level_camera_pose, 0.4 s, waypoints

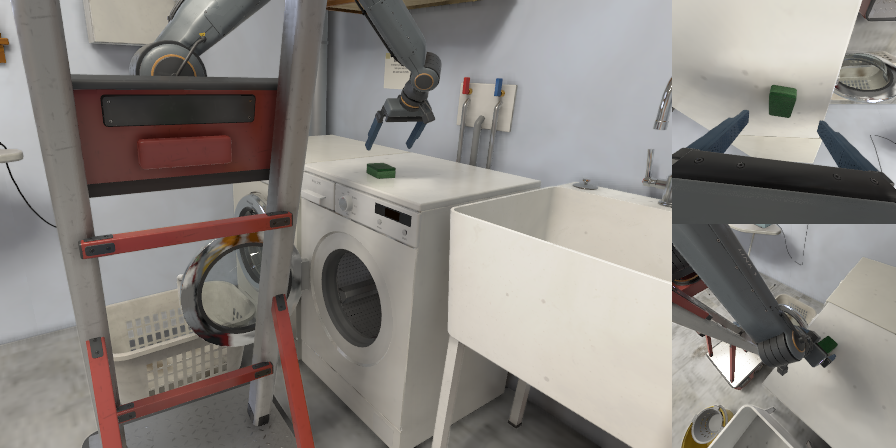R 168 205 1369, -22 77 60, -94 1 -35, 128. Camera 1167, 1 32 95, 100 -3 0
R542551592478577560406501465128

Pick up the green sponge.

R542553593478577560406501465116
